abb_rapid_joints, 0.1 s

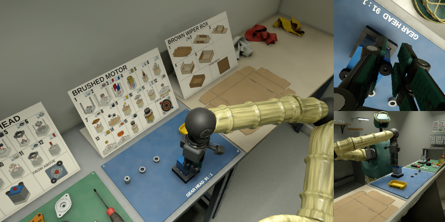R joints 108 49 100 131 -66 -100 -129, 490 -124 113, 1 0 -100, -57 82 0, 19. Torso joints 448. Camera 113 147 890, 61 -28 -74, -40 -92 1
MoveAbsJ [107.7,49.0,100.5,131.3,-65.5,-99.5,-129.2], vmax, fine, tool0;
g_MoveTo 18.8;
Set_torso [448.2];

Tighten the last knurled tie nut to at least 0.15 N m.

MoveAbsJ [109.9,48.7,98.4,131.4,-64.9,-98.0,-114.3], vmax, fine, tool0;
g_MoveTo 13.2;
